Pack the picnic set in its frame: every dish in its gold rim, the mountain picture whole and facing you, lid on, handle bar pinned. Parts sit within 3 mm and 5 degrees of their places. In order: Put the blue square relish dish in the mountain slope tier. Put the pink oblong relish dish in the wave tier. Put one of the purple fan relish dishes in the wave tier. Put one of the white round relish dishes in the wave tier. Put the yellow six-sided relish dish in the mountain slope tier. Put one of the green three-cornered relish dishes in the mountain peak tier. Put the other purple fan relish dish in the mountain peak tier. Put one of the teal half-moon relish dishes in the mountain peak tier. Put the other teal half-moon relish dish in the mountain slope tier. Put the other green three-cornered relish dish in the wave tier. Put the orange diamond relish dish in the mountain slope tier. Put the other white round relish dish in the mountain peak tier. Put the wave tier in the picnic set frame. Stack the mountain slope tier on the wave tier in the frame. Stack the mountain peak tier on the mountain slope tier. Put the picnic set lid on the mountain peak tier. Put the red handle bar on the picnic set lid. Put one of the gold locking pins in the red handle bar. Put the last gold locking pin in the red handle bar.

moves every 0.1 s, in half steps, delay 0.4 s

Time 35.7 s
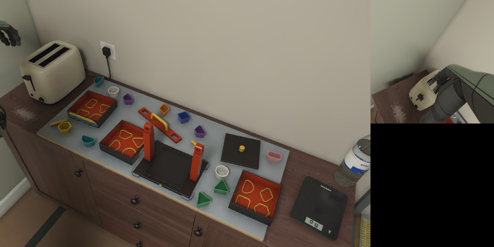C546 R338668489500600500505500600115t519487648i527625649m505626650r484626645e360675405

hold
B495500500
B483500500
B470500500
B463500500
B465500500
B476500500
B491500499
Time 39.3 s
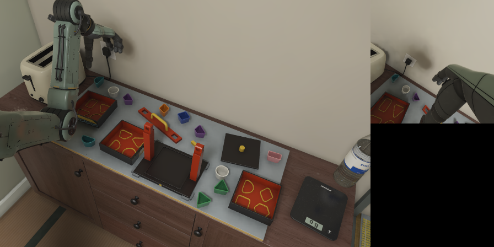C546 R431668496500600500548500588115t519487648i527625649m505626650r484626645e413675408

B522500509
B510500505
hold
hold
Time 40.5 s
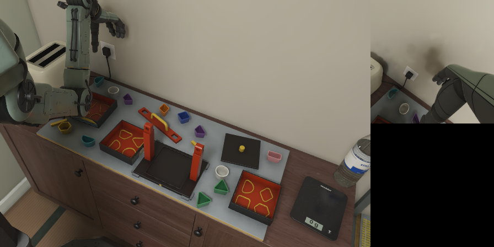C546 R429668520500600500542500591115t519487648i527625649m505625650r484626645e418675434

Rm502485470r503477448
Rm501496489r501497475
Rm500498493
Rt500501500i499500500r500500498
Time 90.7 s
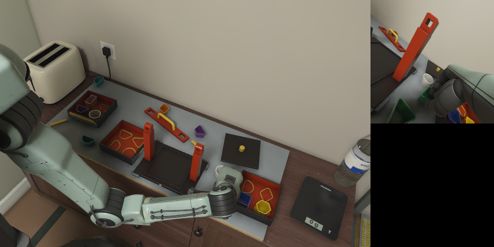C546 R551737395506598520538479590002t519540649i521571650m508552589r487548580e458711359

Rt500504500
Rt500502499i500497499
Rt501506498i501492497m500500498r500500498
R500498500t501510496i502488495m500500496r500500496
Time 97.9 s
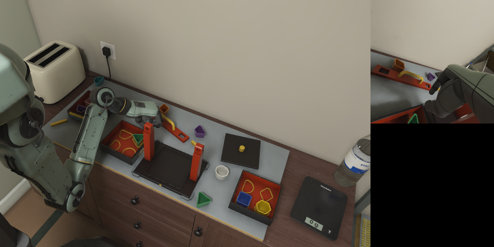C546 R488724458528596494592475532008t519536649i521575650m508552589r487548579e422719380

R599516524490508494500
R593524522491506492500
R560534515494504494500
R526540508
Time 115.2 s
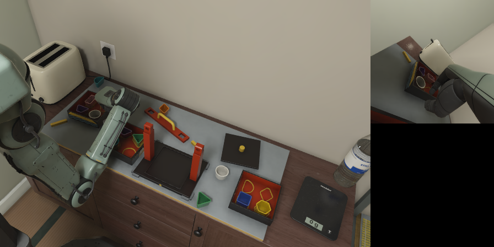C546 R433725482498595532423478560008t520537649i521575650m508553590r487548580e426718383

R464500606498494503500
R464500606498496503500
R462504605499496502500
R463506603499496502500
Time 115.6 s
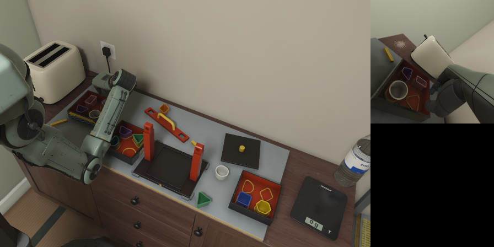C546 R424725505495595530421478557008t520537649i521575650m508553590r487548580e429712401

R468510594499496502500
R471512585499496502500
R476522567501498503500
R485536542
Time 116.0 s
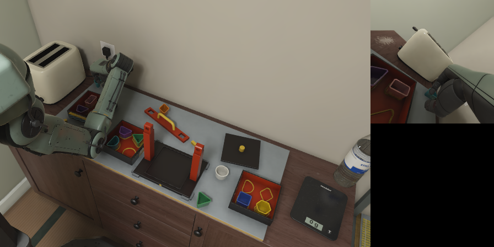C546 R416725528492596526419478555008t520537649i521575650m508553590r487548580e429701420

R495536520502500501500
R499518506
hold
hold
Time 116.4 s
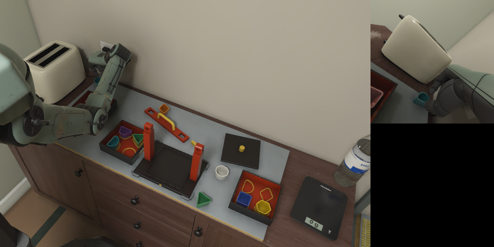C546 R410730542490596525419477554008t520537649i521575650m508553590r487548580e428691432

hold
R503516499t500504500i500496500
R504528500501500498500t500505500i500495500
R503530499t499505500i500495500
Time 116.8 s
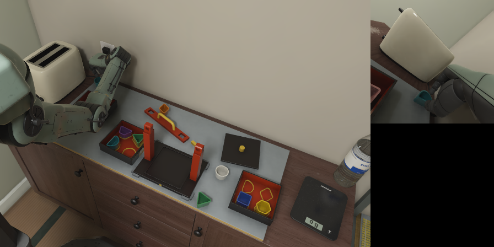C546 R410732543489596525419477553008t520537649i521575650m508553590r487548580e428690433

R500524500t500505500i501494500
R500516500t500504500i501495500
R500508500t500504500i501494500
Rt500504500i501495500
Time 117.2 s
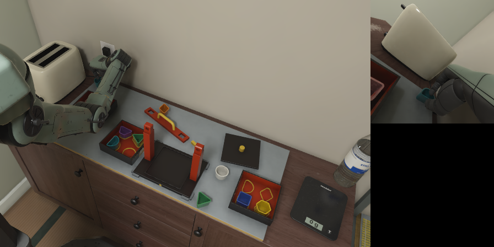C546 R411737543490596526418477553001t520541649i521571650m508553590r487548580e428691432

Rt500505500i500496500
Rt500502499i500496498
Rt501506498i501491497m500499498r500501498
R500498500t501511496i502487495m500500496r500500496
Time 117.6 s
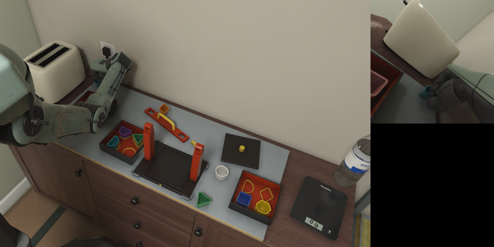C546 R411739543490596526418477553000t520546649i522565651m508553590r487548580e428691432

R501482498t501513495i502487495m500500496
R503466495500504500500i502487495m500500496r500500496
R513462485500516500500m500500496r500500497
R525468473500528500500t502512496m500500496r500500497
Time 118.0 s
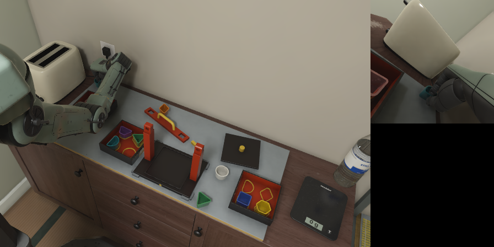C546 R411739543490596526418477553000t519546649i522563650m508553588r487549578e428691432

R534478464500534500500m500500496r500501497
R535486462500536500500
R535492462500538500500m500500497r500501497
R534496464500538500500m500500497r500501497
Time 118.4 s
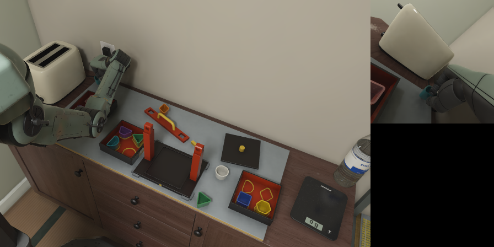C546 R414732540493596527425477562000t519547648i522563650m508553582r487548574e428696426

R534496464500536500500
R534496464500536500500m500501497r500501498
R535498462500538500500
R535498462498538499500
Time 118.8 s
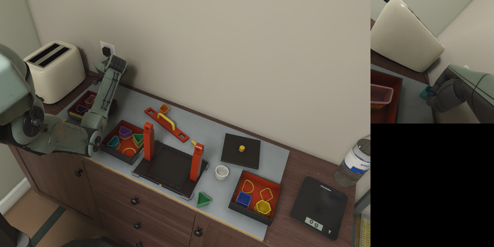C546 R422730532501596528446477581000t519547648i522563650m508553578r487550570e426706413

R532498463498538499500
R532498463499538497500
R534500464499538497500
R534498464500536500500
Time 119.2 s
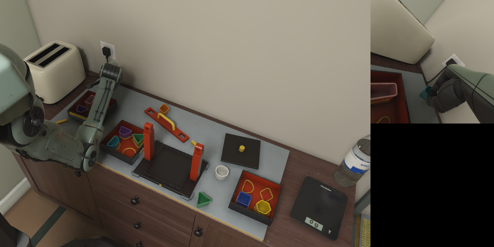C546 R430729524508596527471476593000t519547648i522563650m508554576r487551568e423711403

R534498464500536500500
R534500464498538499500
R534500464498538499500
R534500464498538499500
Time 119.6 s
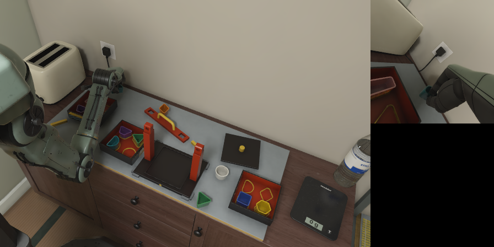C546 R438728515515596524498476597000t519547648i522563650m508554575r487551568e421715395

R534498464499538497500
R534500464498538499500
R534500464498538499500
R534498464498538499500
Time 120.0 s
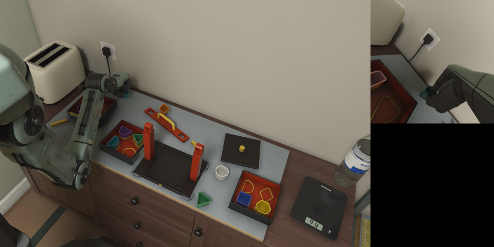C546 R446728507521596519526476593000t519547648i522563650m508554575r487551568e419716390

R534500464498538499500
R534500464498538499500
R534500464498536499500
R537500463498536499500
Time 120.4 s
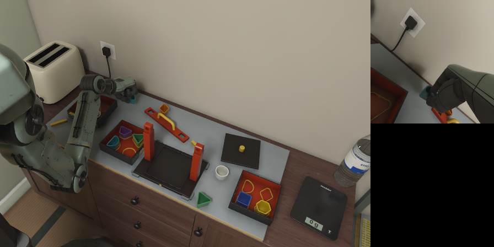C546 R454727498525596512552476582000t519547648i522563650m508554575r487551568e418717388

R537500463498538499500
R535500462498538499500
R534500464497538501500
R536502465497538501500
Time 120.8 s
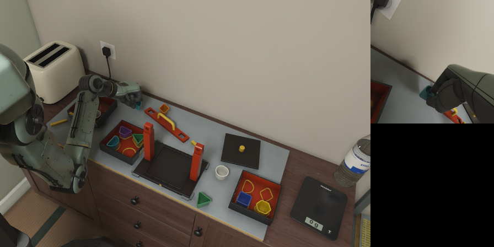C546 R462727490527596505573476564000t519547648i522563650m508554575r487551568e418717388

R537502463498538499500
R535502462498538499500
R535502462497538501500
R537504463497538501500
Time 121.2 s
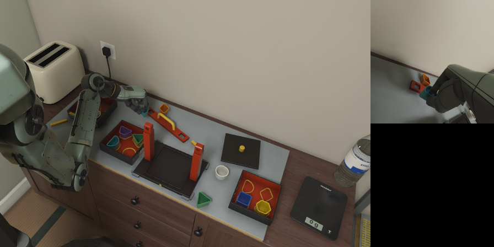C546 R469727481527596497588476541000t519547648i522563650m508554575r487551568e419716390

R537510463498536499500
R533516466498534499500
R523528476498526499500
R514534487500514500500
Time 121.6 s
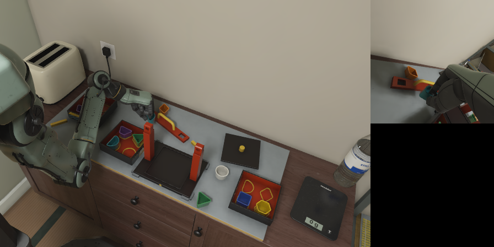C546 R477728472525596489596477514000t519547648i522563650m508554575r487551568e421715393

R506524494500506500500
hold
hold
hold
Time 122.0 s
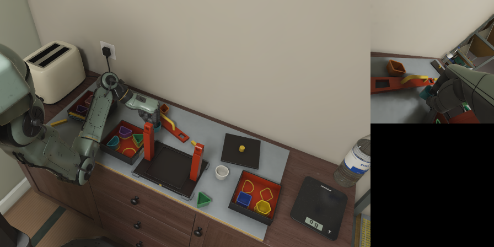C546 R483734467522596484597476495000t519547648i522563650m508554575r487551568e422715394

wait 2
R500512500498500499500
R500524500
R500524500499500497500
R499516502
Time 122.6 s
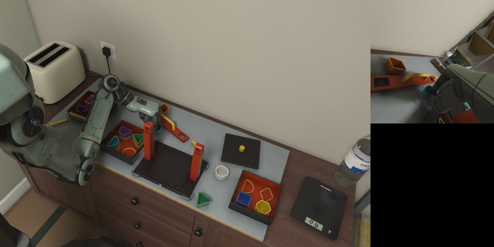C546 R483735466522596484597476494000t519547648i522563650m508554575r487551568e422715394

R497510501
hold
R501500498
hold
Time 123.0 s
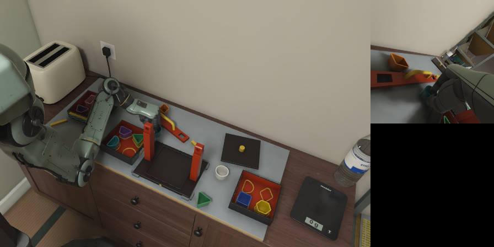C546 R483739466524596483597475494000t519547648i522563650m508554575r487551568e422715393

Rt502509497i502490497r500501500
Rt501503499i501497499r500501500
Rt500499500i500500499r500499500
Ri500501500r500499500
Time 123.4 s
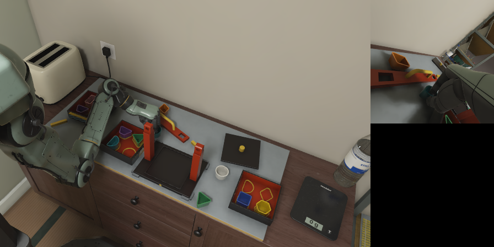C546 R483739466524596483597475494000t519547648i522563650m508554575r487551568e422715393

Rt500499500
Rt500499500i500501500
Rt500497500i499502500
Rt500494500i498508499m500499503r500499503
Ri499507499m500499505r500499506
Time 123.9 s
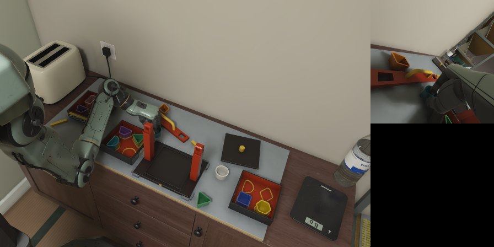C546 R483739466524596483597475494000t519545648i522566651m508554575r487551568e422715393

Rt500497500i499505500m500499510r500498508
Rt501500500r500499507
Rt500501500r500499505
Rm500500503r500500503
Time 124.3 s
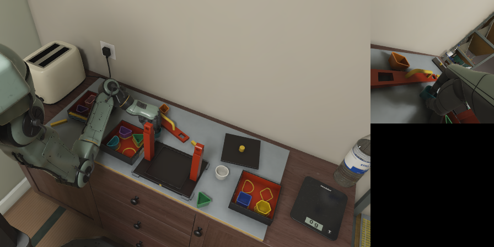C546 R483740466524596483597475494002t519540648i521571650m508553578r487550571e422715393

Rm500500503r500500502
hold
R500498500t500498500i500502500m500500502
R500482500t500496500i499503500
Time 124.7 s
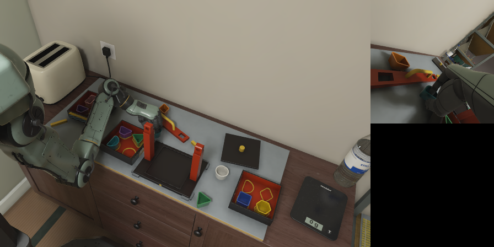C546 R483739466524596483597475494003t519540648i521573650m508552587r487548579e422715393

R500464500502498501500
R504458500506494506500i500502500
R511460501510490510500
R518474501514486515500
R522486501519482520500
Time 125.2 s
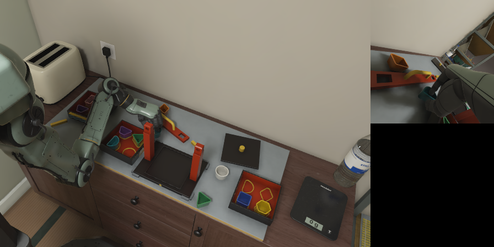C546 R483736466524596483597475495007t519537648i521575650m508552589r487548579e422715393

R523492499520482521500
R523492499520482521500
R522496501519484520500
R522500501517486519500
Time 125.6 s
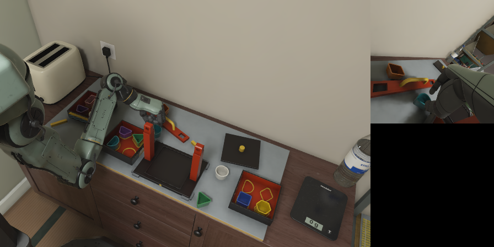C546 R486730467514599496599487503008t519536648i521576650m508552589r487548579e425716391

R516512500513490514500
R507522499507494508500
R500518500503498504500
R500506500
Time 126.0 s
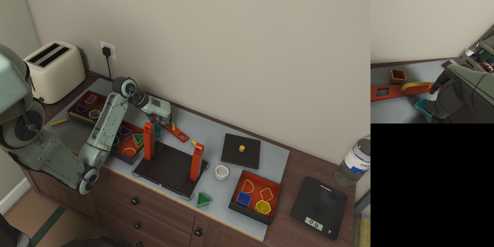C546 R490729468498599510599501514008t519536648i521576650m508552589r487548579e428716388

hold
hold
R500514500t500503500i500496500
R500528500501502498500t500504500i500495500
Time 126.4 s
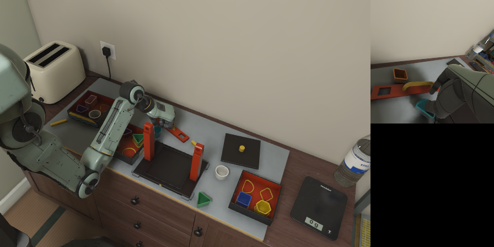C546 R491732468493599514598504517008t519536648i521576650m508552589r487548579e429717386

R500530500t500504500i500495500
R500524500502502501500t500504500i500495500
R501516498t500503500i501495500
R501508498t500503500i501494500
Rt500504500i501494500
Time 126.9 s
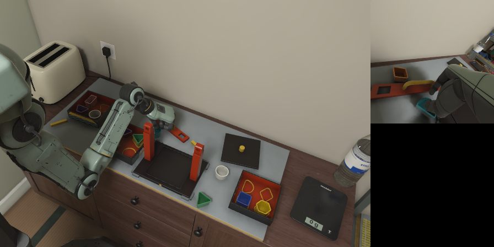C546 R491736468494599514599504516003t519539648i521572650m508552589r487548579e427717384

hold
Rt500504500
Rt500502499i500495498
R500498500t501506498i501491497m500500497r500500498
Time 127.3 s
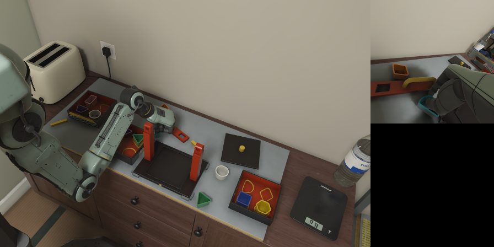C546 R491739468494599514599504516000t519543648i522566651m508552589r487548579e427718383

R500484500t501511496i502487495m500500496r500500496
R506466497t501512496
R526452478500504500500i502488496m500500496r500500496
R550448457498506499500t502512496m500500496r500500497
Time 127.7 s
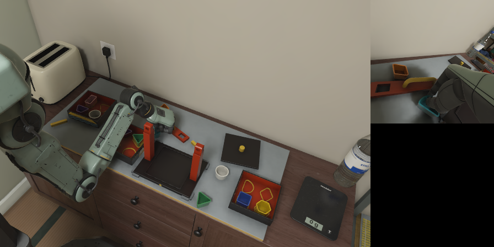C546 R491739468494599515599504516000t519545649i522563650m508552589r487548579e427718383

R566454443500508500500m500500496r500500497
R575462439500510500500m500500496r500501497
R578470438498510499500
R581474438498512499500m500500496r500501497
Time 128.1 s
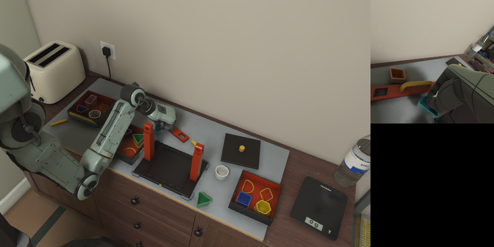C546 R495731465494599515599504514000t519546648i522562650m508553584r487548574e430717385

R582478440500514500500
R583480441500514500500m500501497r500501497
R585484442498514499500
R587486443498514499500
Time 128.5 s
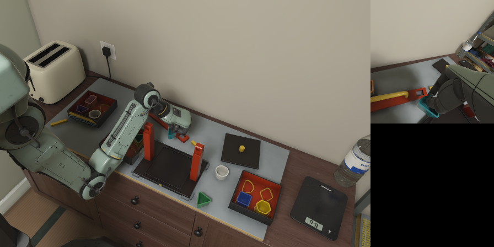C546 R512723451495599515600504507000t519545648i522562650m508553579r487549571e438715385

R587488443498516499500r500501499
R588490442498516499500
R586494441499516497500
R585496442501516498500
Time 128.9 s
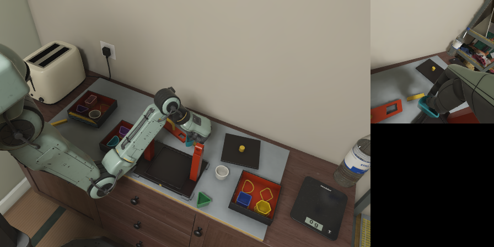C546 R530719439496599515600504496000t519545648i522562650m508554576r487550568e448712385

R583498441500516500500
R584500440499516497500
R584502440499516497500
R584506440499516497500
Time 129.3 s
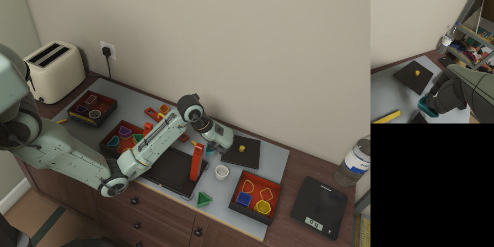C546 R550718425498599515599505485000t519545648i522562650m508554576r487551567e459708383

R582514440499516497500
R574522445499514497500
R551532462499510497500
R524538481
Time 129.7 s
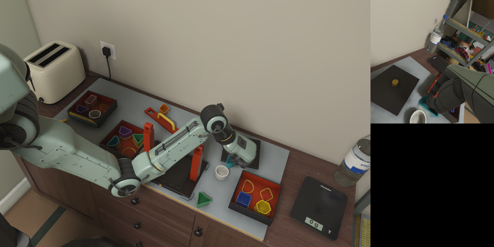C546 R569718412499599516596505473000t519545648i522562650m508554576r487551567e470702381

R505526496
R499508502500502500500
hold
hold
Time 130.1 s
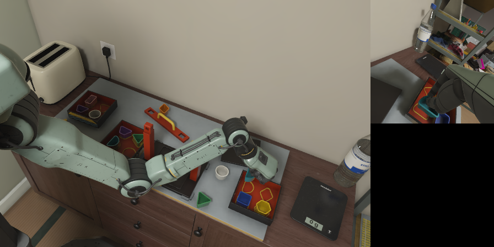C546 R582723402501599516594505465000t519545648i522562650m508554576r487551567e475699378

R500518500500496500500
R500534500499492502500
R500544500
R502542501
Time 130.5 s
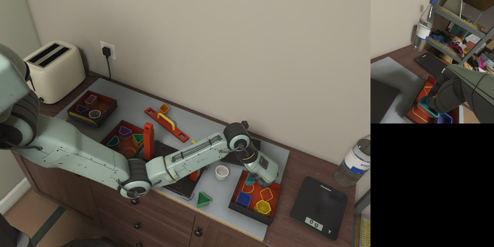C546 R583726402501599516593505464000t519545648i522562650m508554576r487551567e475699378

R500532500
R498518499
R498508499
hold
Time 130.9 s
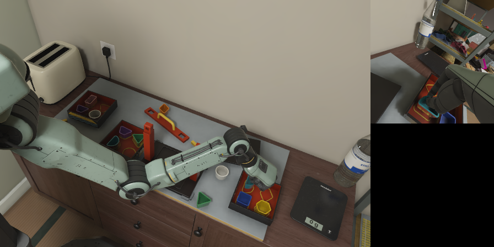C546 R583733402499599515594505467000t519545648i522562650m508554576r487551567e473701377

hold
Rt501506498i501494498
Rt500499500i500499500
Ri500501500
